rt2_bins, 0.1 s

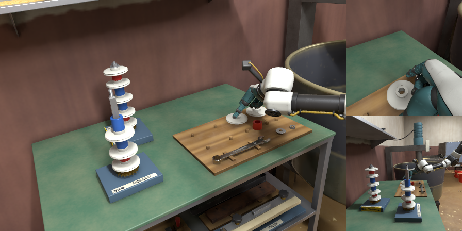R 495 -535 78, 62 5 -79, 8 -100 0, 65, tips 15 -7 124, 15 101 125, 7 44 74, -10 41 66, -21 40 59. Base. Camera 244 372 544, 44 -77 -46, -89 -45 -10

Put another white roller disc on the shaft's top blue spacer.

0 125 123 126 127 127 123 84 128 128 128 128 128 128 128 128 128 128 128 128 128 128 128 128 128 128
